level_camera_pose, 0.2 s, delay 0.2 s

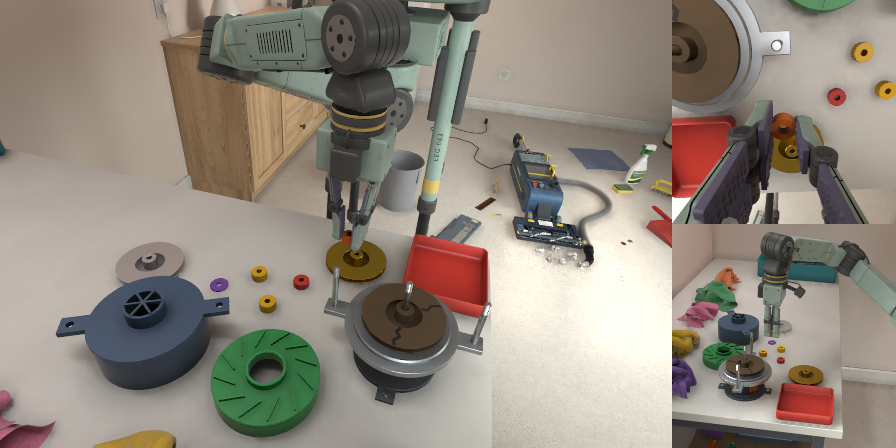R 33 332 439, 0 100 -1, -94 0 35, 17. Base. Camera 489, 3 59 80, 100 -4 0
R508583360500600499406500535017 B500500500

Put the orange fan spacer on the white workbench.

R493602379500600500406500535013
